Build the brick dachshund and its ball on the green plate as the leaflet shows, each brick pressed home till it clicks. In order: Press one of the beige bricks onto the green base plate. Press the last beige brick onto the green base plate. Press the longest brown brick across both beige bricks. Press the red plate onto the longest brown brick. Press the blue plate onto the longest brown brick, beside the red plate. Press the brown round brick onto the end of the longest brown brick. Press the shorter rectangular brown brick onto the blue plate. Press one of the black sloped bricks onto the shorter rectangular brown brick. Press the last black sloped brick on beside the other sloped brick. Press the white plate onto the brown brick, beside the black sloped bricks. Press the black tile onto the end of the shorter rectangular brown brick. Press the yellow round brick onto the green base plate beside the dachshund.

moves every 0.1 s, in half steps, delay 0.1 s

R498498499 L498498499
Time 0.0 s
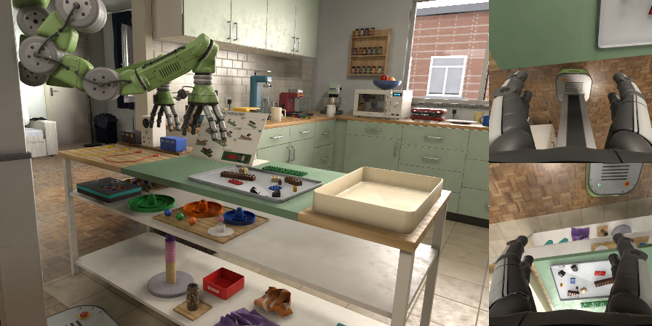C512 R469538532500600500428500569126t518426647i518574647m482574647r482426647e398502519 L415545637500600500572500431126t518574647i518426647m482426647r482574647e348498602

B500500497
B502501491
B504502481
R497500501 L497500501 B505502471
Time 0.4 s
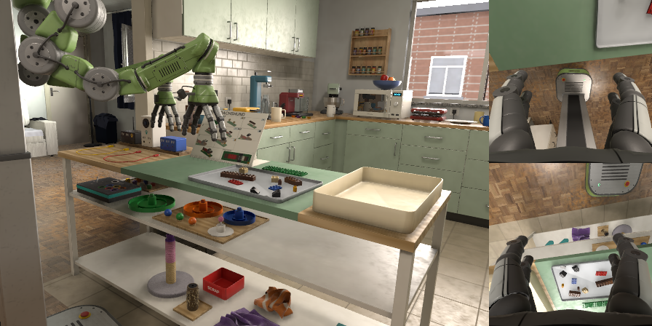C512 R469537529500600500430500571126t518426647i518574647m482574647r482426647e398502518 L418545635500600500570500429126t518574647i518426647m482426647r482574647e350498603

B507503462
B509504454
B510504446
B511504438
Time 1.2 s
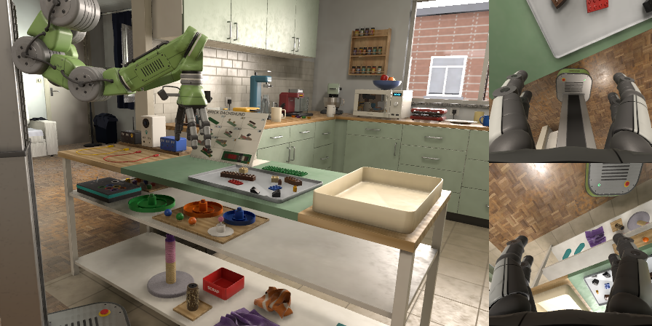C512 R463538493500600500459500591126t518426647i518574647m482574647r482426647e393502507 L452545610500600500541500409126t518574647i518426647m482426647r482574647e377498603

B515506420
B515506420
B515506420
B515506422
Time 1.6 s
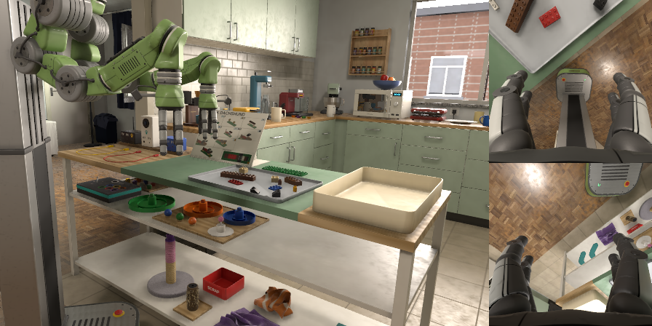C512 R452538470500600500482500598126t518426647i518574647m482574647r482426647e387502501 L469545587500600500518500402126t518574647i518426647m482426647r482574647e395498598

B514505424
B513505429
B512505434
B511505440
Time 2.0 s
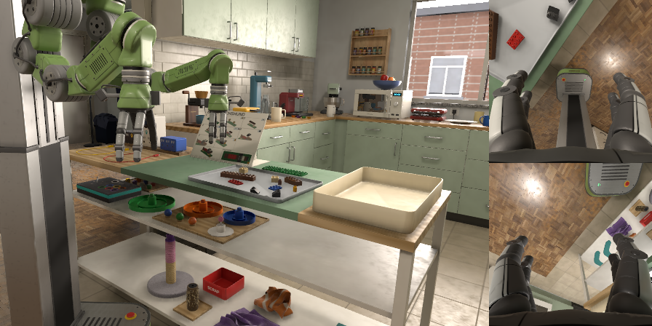C512 R438538452500600500504500600126t518426647i518574647m482574647r482426647e380502497 L480545562500600500496500400126t518574647i518426647m482426647r482574647e409498589

B510504447
B508503456
B507503464
B505502473
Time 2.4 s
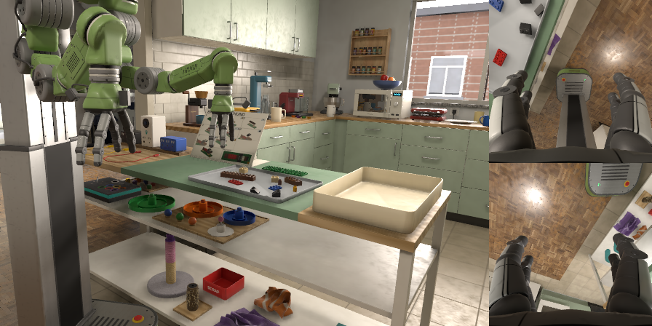C512 R426538442500600500518500598126t518426647i518574647m482574647r482426647e376502495 L483545546500600500482500402126t518574647i518426647m482426647r482574647e417498583

B503502482
B501501492
B502503492
B505508481
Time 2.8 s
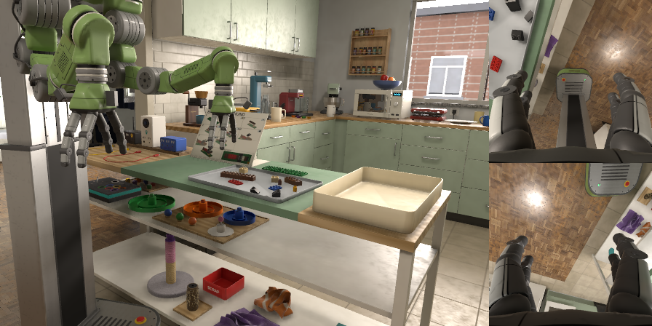C512 R423538440500600500522500598126t518426647i518574647m482574647r482426647e375502494 L484545541500600500478500402126t518574647i518426647m482426647r482574647e419498581

B510516465
B514522451
B518527440
B520529433
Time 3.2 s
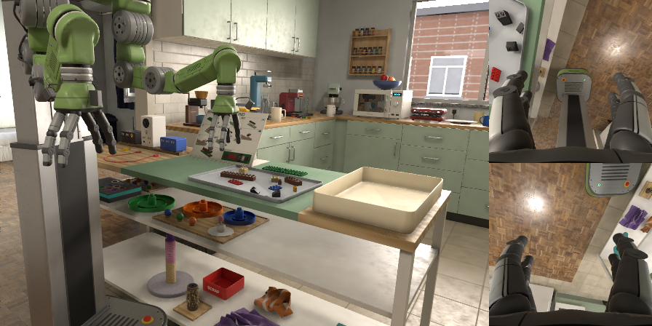C512 R413538440500600500535500594126t518426647i518574647m482574647r482426647e374502500 L488545531500600500465500406126t518574647i518426647m482426647r482574647e430498579

B521530430
B520529431
B518527436
B515523445
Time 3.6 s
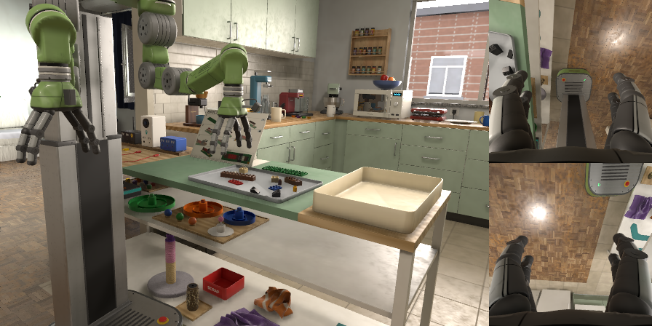C512 R401538441500600500554500584126t518426647i518574647m482574647r482426647e373502508 L493545515500600500447500415126t518574647i518426647m482426647r482574647e445498574

B511518459
B507512474
B503505489
hold
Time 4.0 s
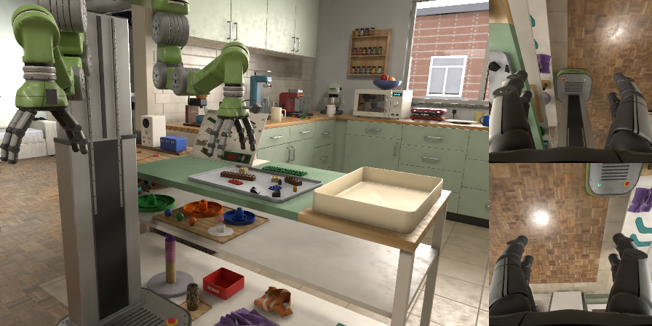C512 R395537442500600500561500579126t518426647i518574647m482574647r482426647e374502511 L493545509500600500439500420126t518574647i518426647m482426647r482574647e450498571

hold
hold
hold
hold
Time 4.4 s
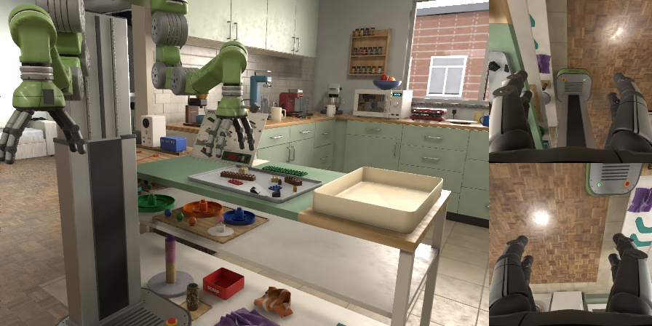C512 R394538442500600500561500580126t518426647i518574647m482574647r482426647e374502511 L492545508500600500439500420126t518574647i518426647m482426647r482574647e450498571

hold
hold
R498498503
hold
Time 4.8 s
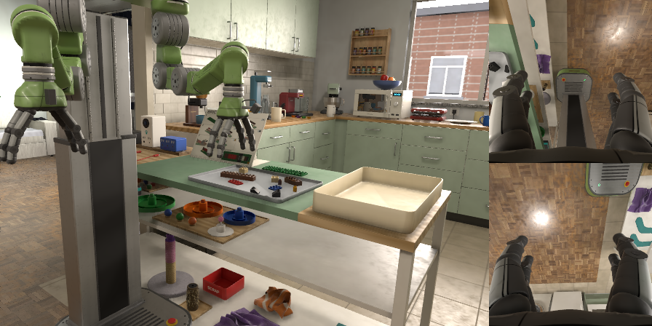C512 R395538442500600500561500580126t518426647i518574647m482574647r482426647e374502511 L493545508500600500439500420126t518574647i518426647m482426647r482574647e450498571

E502500
E518502
E547506
E582511
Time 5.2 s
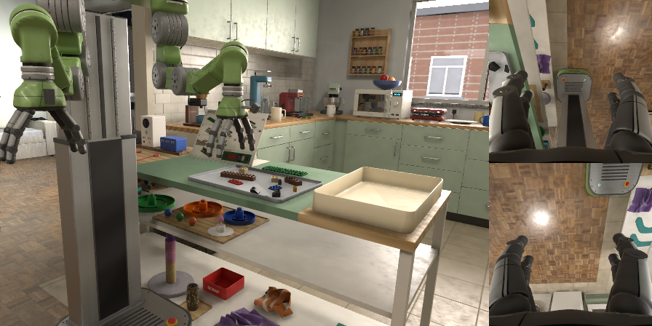C512 R395538442500600500561500580126t518426647i518574647m482574647r482426647e374502511 L493545508500600500439500420126t518574647i518426647m482426647r482574647e450498571

E610514
E624516
E621516
E601513
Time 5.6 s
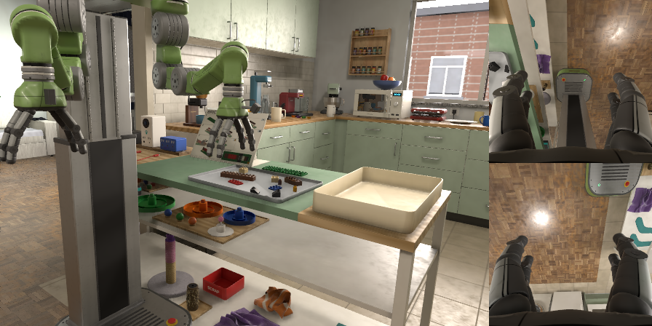C512 R395538442500600500561500580126t518426647i518574647m482574647r482426647e374502511 L493545508500600500439500420126t518574647i518426647m482426647r482574647e450498571

E568509
hold
hold
hold
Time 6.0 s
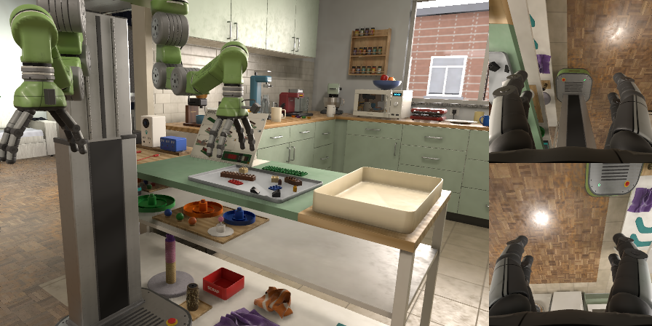C512 R395538442500600500561500580126t518426647i518574647m482574647r482426647e374502511 L493545508500600500439500420126t518574647i518426647m482426647r482574647e450498571

hold
hold
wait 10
L507500517500496500500t500499500i500501500m500501500r500499500
L519500535500490500500t500493500i500507500m500507500r500493500
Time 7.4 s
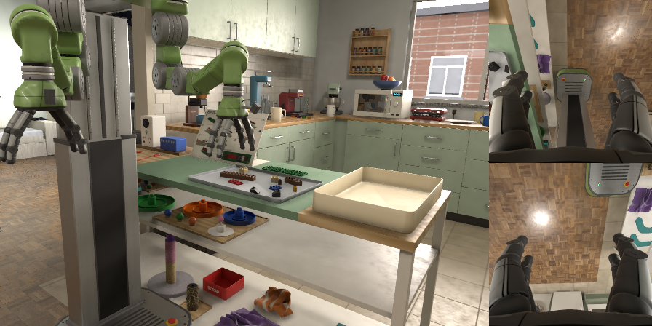C512 R395538442500600500561500580126t518426647i518574647m482574647r482426647e374502511 L493545509500600500440500420126t518574647i518426647m482426647r482574647e450498571

L536502558500482500500t500488500i500512500m500512500r500488500
L549504580500476500500t500489500i500512500m500512500r500488500
L553504593500472502500t500491500i500511500m500511500r500489500
L554504597500470502500t500494500i500511500m500511500r500489500
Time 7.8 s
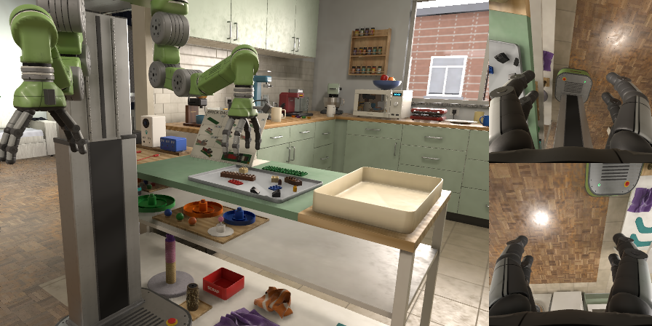C512 R395538442500600500561500580126t518426647i518574647m482574647r482426647e374502511 L503546525499600500455500411105t518561647i518440647m482440647r482560647e451499579

L550504598502470500500t500495500i500511500m500511500r500489500
L546504599502470500500t500495500i500511500m500511500r500489500
L538504600502470500500t500493500i500511498m500511498r500489498
L535504605502470500500t500492499i500511493m500511493r500489493
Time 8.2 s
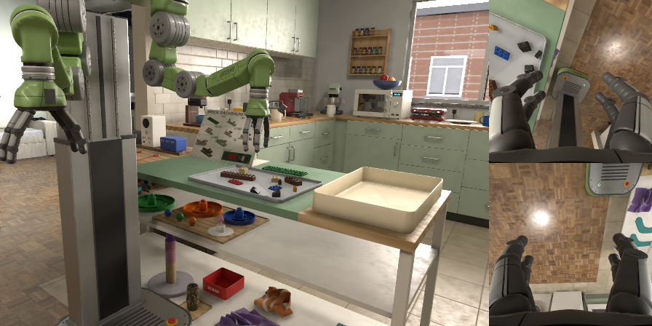C512 R395538442500600500561500580126t518426647i518574647m482574647r482426647e374502511 L513547546499600500476499403085t518554647i518453647m482453647r482547647e451501588

L529506606502472502500t500492499i500512488m500512488r500488488e496512531
L526504607502472502500t500491498i500511486m500511486r500489486e498512529
L522504608502470500500t500491494i500504493m500504493r500496493
L520504608500470500500t500491492i500503495m500503495r500497495
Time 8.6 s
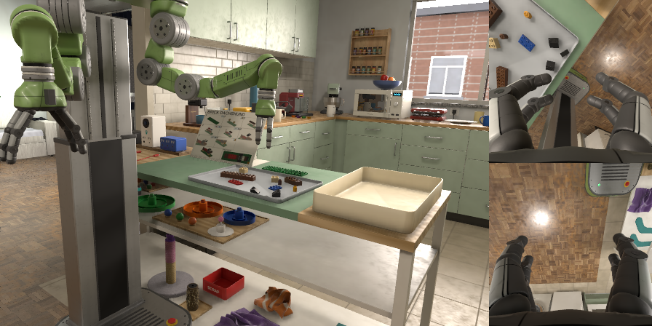C512 R395538442500600500561500580126t518426647i518574647m482574647r482426647e374502511 L520548569498600499498499400060t518543644i518467633m482467633r482533633e450503594

L512506610500470502500t500491489
L507504609502470502500t500496494
L501504608502470500500t500497495
L495504609502470500500t500498496
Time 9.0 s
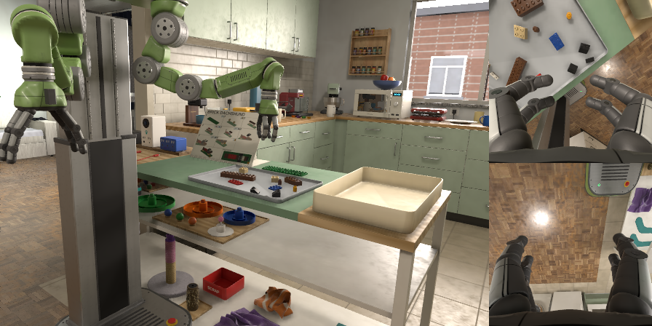C512 R395537442500600500561500580126t518426647i518574647m482574647r482426647e374502511 L522550593497600498521499402051t518535635i518468631m482468631r482532631e448503600

L489506610502470502500t500497498i500502499m500502499r500498499
L487504609502470502500t500496501i500507498m500507498r500493498
L481506608502468502500t500499499i500500499m500500499r500500499
L476506607500468500500i500498500m500498500r500502500
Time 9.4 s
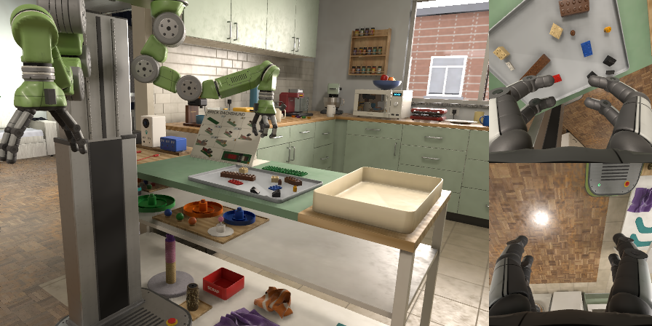C512 R395537442500600500561500580126t518426647i518574647m482574647r482426647e374502511 L519551617497600498544500410043t518531633i518472630m482472630r482528630e447504605

L470504604500468500500
L464504603502468502500
L457504602502468502500
L455506601502468502500
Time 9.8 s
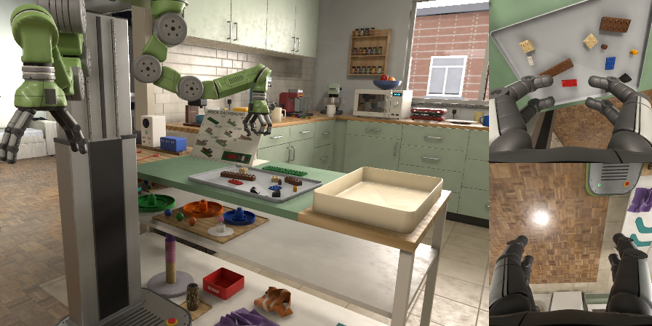C512 R395537442500600500561500580126t518426647i518574647m482574647r482426647e374502511 L512552639497600496564499423048t518532631i518468630m482468630r482532630e445504609

L456506596500470502500
L458504588500472500500
L466502574502476500500
L473502556502480502500
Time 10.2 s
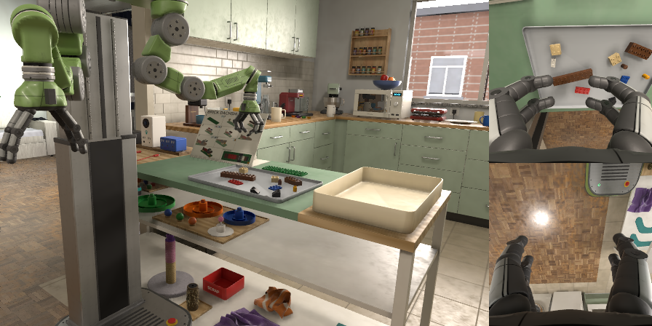C512 R395537442500600500561500580126t518426647i518574647m482574647r482426647e374502511 L503553658498600495579499439048t518532631i518468630m482468630r482532630e445504614

L481500538500488502500
L488500523500492500500
L494500509502496500500
L496500503
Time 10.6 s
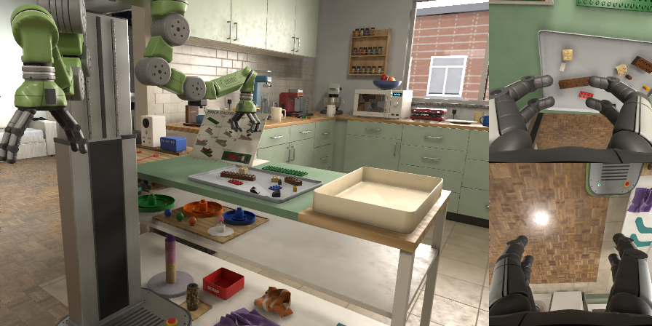C512 R395537442500600500561500580126t518426647i518574647m482574647r482426647e374502511 L500554664498600495583499444048t518532631i518468630m482468630r482532630e446504616

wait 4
L498498500
hold
hold
hold
R498502500 L498502500
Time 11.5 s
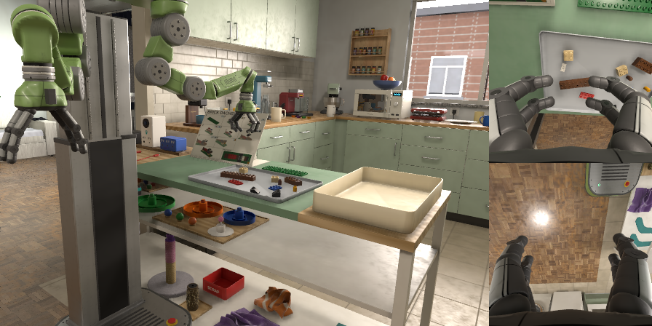C512 R395537442500600500561500580126t518426647i518574647m482574647r482426647e374502511 L500553664497600496583500444048t518532631i518468630m482468630r482532630e446504616

R498512500e500512500 L498510500e500512500
R498526500e500524500 L498524500e500526500
R498538500e500538500 L498536498e500538500
R498548500e500548500 L498546500e500546500
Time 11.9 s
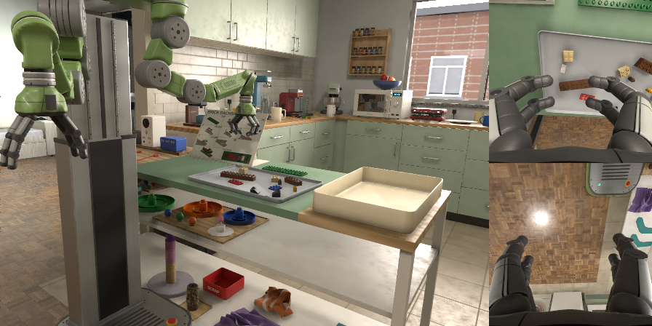C512 R395543442500600500561500580126t518426647i518574647m482574647r482426647e374507511 L500559664497600496583500444048t518532631i518468630m482468630r482532630e446510616

R498556500e500554500 L498556500e500552500
R498556500e500554500 L498556500e500552500
R498550498e500550500 L500550500e500548500
R498544500e500544500 L500544500e500546500
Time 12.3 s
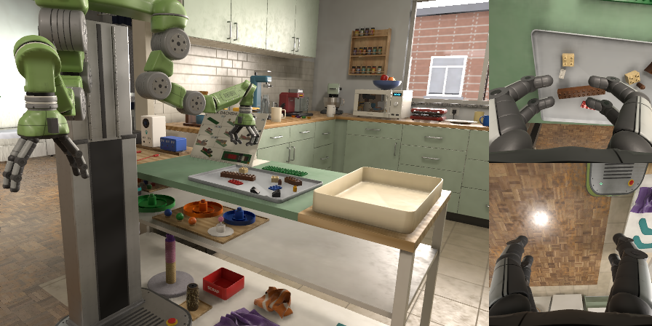C512 R395555442500600500561500580126t518426647i518574647m482574647r482426647e374519511 L500571664497600496583500444048t518532631i518468630m482468630r482532630e446521616

R500544500e500544500 L498542500e500546500
R500542500e500544500 L498540500e500544500
R498542500e500544500 L498542500e500542500
R498540500e500542500 L498542500e500542500
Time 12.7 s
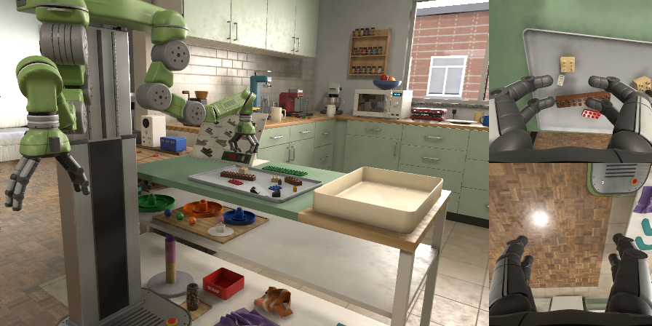C512 R395564442500600500561500580126t518426647i518574647m482574647r482426647e374528511 L500580664497600496583500444048t518532631i518468630m482468630r482532630e446530616

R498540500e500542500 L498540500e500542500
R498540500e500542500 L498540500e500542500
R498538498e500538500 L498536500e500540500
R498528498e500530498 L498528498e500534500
